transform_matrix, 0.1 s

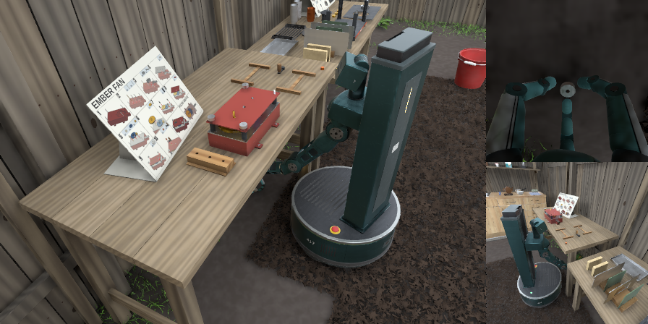R 561 94 17, 0 0 -100, -91 41 0, 41, tips 0 -29 152, 25 14 152, -25 14 152. Base. Camera -592 1151 1543, 59 -50 -64, -68 -73 -6
matrix: -0.409 -0.912 0.003 0.561 -0.912 0.409 0.003 0.094 -0.004 -0.002 -1.000 0.017; gripper: 0.041; thumb: 0.000 -0.029 0.152; index: 0.025 0.014 0.152; middle: -0.025 0.014 0.152
base: 0.000 0.000 0.000

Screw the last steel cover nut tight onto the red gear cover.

matrix: -0.409 -0.912 0.003 0.561 -0.912 0.409 0.003 0.094 -0.004 -0.001 -1.000 0.017; gripper: 0.035; thumb: 0.000 -0.024 0.152; index: 0.021 0.012 0.152; middle: -0.021 0.012 0.152
